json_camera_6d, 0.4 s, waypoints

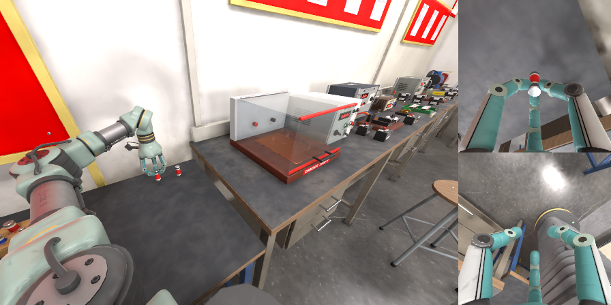R 415 265 247, 1 86 50, -67 38 -64, 50, tips 0 -33 146, 29 16 147, -28 17 147. L -319 82 694, 0 86 50, -41 -46 79, 15, tips 0 16 146, 14 -8 146, -14 -8 146. Base. Head 40 30. Camera 1312, 0 -86 -50
{"right": {"position": [0.415, 0.265, 0.247], "rotation": [0.746, 0.330, -0.578, -0.665, 0.380, -0.643], "gripper": 0.050, "thumb": [0.000, -0.033, 0.146], "index": [0.029, 0.016, 0.147], "middle": [-0.028, 0.017, 0.147]}, "left": {"position": [-0.319, 0.082, 0.694], "rotation": [-0.913, 0.207, -0.353, -0.409, -0.460, 0.788], "gripper": 0.015, "thumb": [0.000, 0.016, 0.146], "index": [0.014, -0.008, 0.146], "middle": [-0.014, -0.008, 0.146]}, "base": [0.000, 0.000, 0.000], "head": [0.697, 0.524]}

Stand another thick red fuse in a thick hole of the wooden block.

{"right": {"position": [0.415, 0.265, 0.247], "rotation": [0.746, 0.330, -0.578, -0.666, 0.379, -0.643], "gripper": 0.050, "thumb": [0.000, -0.033, 0.146], "index": [0.028, 0.016, 0.146], "middle": [-0.029, 0.017, 0.146]}, "left": {"position": [-0.456, 0.110, 0.613], "rotation": [-0.912, 0.206, -0.354, -0.410, -0.459, 0.789], "gripper": 0.001, "thumb": [0.000, -0.005, 0.134], "index": [-0.014, 0.007, 0.126], "middle": [0.014, 0.008, 0.126]}, "base": [0.000, 0.000, 0.000], "head": [0.696, 0.524]}
